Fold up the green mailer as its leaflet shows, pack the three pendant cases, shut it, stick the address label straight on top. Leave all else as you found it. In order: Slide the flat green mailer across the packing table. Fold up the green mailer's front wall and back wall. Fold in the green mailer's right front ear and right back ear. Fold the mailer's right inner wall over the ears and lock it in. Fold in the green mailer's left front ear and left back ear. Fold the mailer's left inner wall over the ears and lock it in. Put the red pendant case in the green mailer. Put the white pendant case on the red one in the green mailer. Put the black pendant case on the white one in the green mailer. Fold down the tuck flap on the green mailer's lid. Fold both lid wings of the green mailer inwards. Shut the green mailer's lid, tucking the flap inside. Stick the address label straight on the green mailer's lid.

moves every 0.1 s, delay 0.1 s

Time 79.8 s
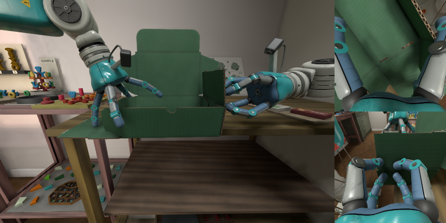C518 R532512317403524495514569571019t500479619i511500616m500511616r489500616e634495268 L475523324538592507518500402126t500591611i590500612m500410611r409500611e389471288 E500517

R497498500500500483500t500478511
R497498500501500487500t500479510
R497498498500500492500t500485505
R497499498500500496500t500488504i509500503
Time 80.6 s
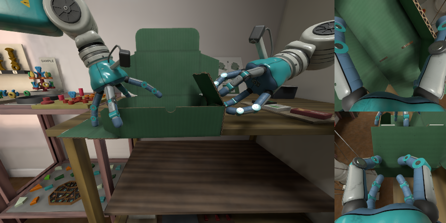C518 R531512318413550496532561572047t500468624i529500623m500529623r471500623e633481273 L474524324538592507517500401126t500592611i590500612m500409611r410500611e389471288 E500517

R495500501500500494500t500495500e494488508 L500503499500499498500m500501501
R494499503500500490500 Lm500502501
R493499505501500486500t500499500i507500502 Lm500503501
R493500504501500482500t500504499i498500500m500495499r505500499
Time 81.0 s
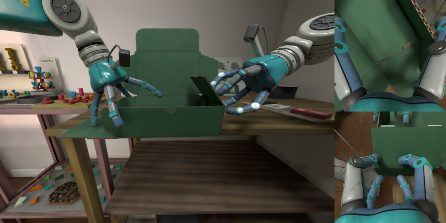C518 R531512318418557497537558572053t500464624i530500623m500530623r470500623e631476275 L474523324538592507517500402126t500590612i590500612m500408610r409500611e389471288 E500517

R493501503500500481500t500513496i486500496m500485495r514500495 Lm500502501
R494502501500499480500t500520493i476500491m500476490r524500490
R495504499500499480500t500518494i477500491
R496504498499500481500t500507498i491500497m500495498r505500498
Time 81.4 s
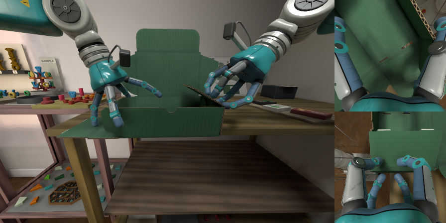C518 R529512320435576498551545573029t500475621i522500620m500518619r482500619e624466282 L474523324538592507518500402126t500590612i590500612m500411612r409500611e389471288 E500517

R496505500500500480500t500488505i518500507m500520508r480500508 Lt500499500m500499499
R496506500500500480500t500485506m500522508
R496507499500500481500t500484505i518500506m500521507r480500507e471482515
R495509499500499481500t500493502i518500506m500510502r490500502e469485515 Lt500501500m500498499
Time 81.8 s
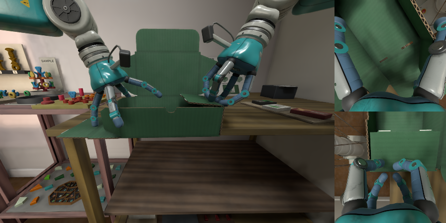C518 R528513320459591499562529573036t500472623i517500618m500522621r478500621e614458289 L474523324538592507518501402126t500589612i590500612m500411612r409500611e389471288 E500517

R496511499499499480500i520500506m500503500r497500500
R496514499499500481500i523500508
R497518499499500484500t500501499i525500508
R499521499498499487500t500500499i528500507m500503500r497500500
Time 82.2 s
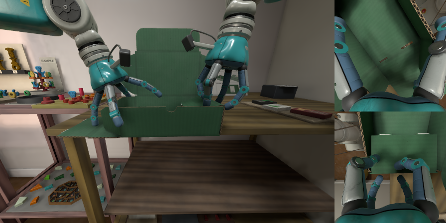C517 R527514320485599501567509573052t500465624i522500618m500531623r469500623e602451294 L474523324538592508518501402126t500591611i590500612m500409611r409500611e389471289 E500517

R499518499t500501499i517500502
R498516499i500500499
R499513499i489500498
R500509498i500500498m500498500r502500500
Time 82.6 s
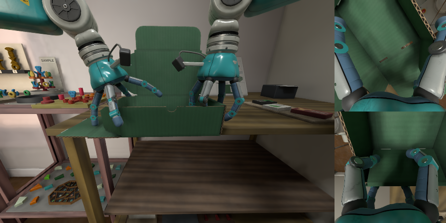C518 R526521320496600500568503573054t500466623i547500625m500533623r467500623e595453297 L474523324538592507518501402126t500591611i590500612m500409611r409500611e389470288 E500517

Ri496500499r502500500
R501504497499500501500i490500499m500496500r505500500
R502503498499500503500i488500500m500496500 Lt500498501
R502502498500499503500i488500500m500496500r505500500 Lm500501501
